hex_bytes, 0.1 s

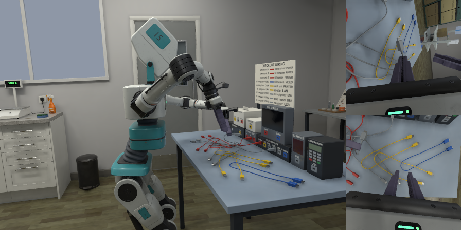R 241 258 1150, 32 95 -2, 9 -5 -100, 27. L 308 327 1339, 0 51 -86, -5 -86 -51, 3. Base. Camera 444, -1 15 99, 100 5 0

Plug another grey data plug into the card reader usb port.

8826F47D07D986882CCA48017FD7F572A8007F0FFC800800800
